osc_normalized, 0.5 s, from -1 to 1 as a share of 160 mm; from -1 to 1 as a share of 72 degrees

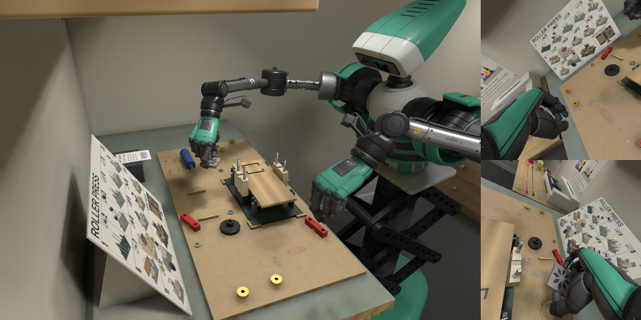R 674 -69 937, 1 0 -100, 56 83 1, 30, tips 15 16 111, 16 77 111, 6 45 62, -10 43 56, -22 42 51. L 526 307 984, 0 0 -100, -100 0 0, 4, tips 15 -38 125, 24 -56 125, 6 -57 125, -10 -40 66, -21 -39 60. Base. Camera 898 767 1415, -31 -82 -47, -94 35 1

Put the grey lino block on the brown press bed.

[-0.383, -0.046, 0.159, 0.005, 0.000, -0.334, 0.68, 0.000, 0.000, 0.000, 0.000, 0.000, 0.000, 0.000, 0.000, 0.000, 0.000, 0.000, 0.000, 0.000, 0.000, 0.000, 0.000, 0.000, 0.000, 0.000, 0.000, 0.000, 0.92, 0.000, 0.000, 0.000, 0.000, 0.000, 0.000, 0.000, 0.000, 0.000, 0.000, 0.000, 0.000, 0.000, 0.000, 0.000, 0.000, 0.000, 0.000]
